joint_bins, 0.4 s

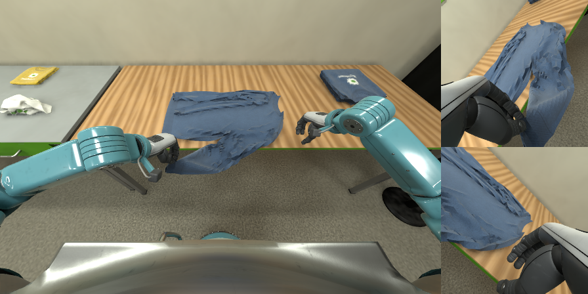R joints 27 52 -21 122 38 -83 37, 471 -301 163, 0 0 -100, 100 2 0, 30, tips 15 24 125, 21 69 126, 4 69 126. L joints 46 53 -56 144 36 -87 55, 369 157 171, -1 0 -100, -94 34 1, 0, tips 17 -44 122, 20 -57 125, 4 -51 123. Torso joints 340. Base. Head 0 55. Camera 128 0 585, 57 0 -82, 0 -100 0

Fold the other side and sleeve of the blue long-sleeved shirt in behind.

128 128 128 127 128 128 128 80 128 128 128 128 128 128 128 128 128 128 128 128 127 128 128 128 0 128 128 128 128 129 127 128 128 128 128 50 120 128 128 128
